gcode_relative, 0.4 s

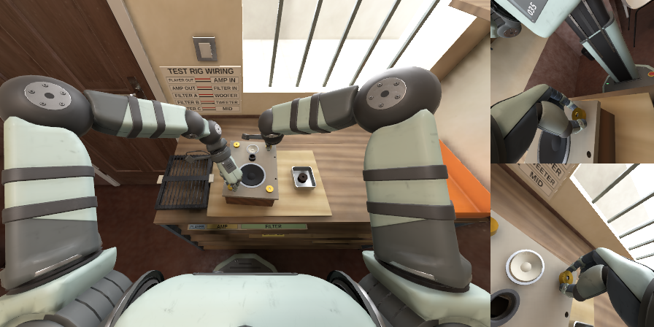R 572 -96 123, 0 0 -100, 95 -32 0, 9, tips 9 24 104, 14 55 106, 6 37 55, -8 34 51. L 386 50 124, -1 1 -100, 74 67 -1, 11, tips 13 -23 104, 13 -54 105, 5 -37 53, -8 -36 47. Base. Head 0 55. Camera 127 1 635, 57 0 -82, 0 -100 0

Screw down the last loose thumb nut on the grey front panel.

T1 G91 G1 X0.0 Y0.9 Z0.6 A0.1 B0.1 C-27.2 S0.0
T1 M100 (thumb) 3.2 0.7 -0.5
T1 M100 (middle) 0.0 0.5 -1.0
T1 M100 (ring) 0.0 0.5 -1.5
T2 G91 G1 X0.0 Y0.0 Z0.0 A0.0 B0.0 C0.0 S0.0
T2 M100 (thumb) -1.0 -0.5 0.0
